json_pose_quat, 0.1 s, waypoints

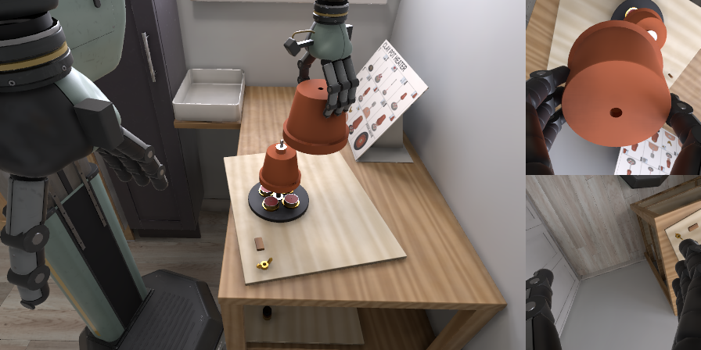R 375 -280 410, -1 0 -100, 0 100 0, 126, tips 0 -75 145, 23 74 147, 0 74 147, -23 74 147. L 521 188 344, 1 0 -100, -74 67 -1, 99, tips 0 61 145, 23 -50 146, 0 -55 147, -23 -51 147. Base. Camera 587 -430 642, -22 73 -64, 95 30 1
{"right": {"position": [0.375, -0.280, 0.410], "rotation": [0.003, 0.000, -1.000, -0.001], "gripper": 0.126, "thumb": [0.000, -0.075, 0.145], "index": [0.023, 0.074, 0.147], "middle": [0.000, 0.074, 0.147], "ring": [-0.023, 0.074, 0.147]}, "left": {"position": [0.521, 0.188, 0.344], "rotation": [0.008, -0.407, 0.913, -0.001], "gripper": 0.099, "thumb": [0.000, 0.061, 0.145], "index": [0.023, -0.050, 0.146], "middle": [0.000, -0.055, 0.147], "ring": [-0.023, -0.051, 0.147]}, "base": [0.000, 0.000, 0.000]}

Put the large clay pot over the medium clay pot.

{"right": {"position": [0.375, -0.279, 0.410], "rotation": [0.001, 0.000, -1.000, 0.000]}, "left": {"position": [0.468, 0.196, 0.343], "rotation": [0.002, -0.407, 0.913, 0.001], "gripper": 0.084, "thumb": [0.000, 0.027, 0.143], "index": [0.023, -0.030, 0.145], "middle": [0.000, -0.034, 0.147], "ring": [-0.023, -0.033, 0.146]}}
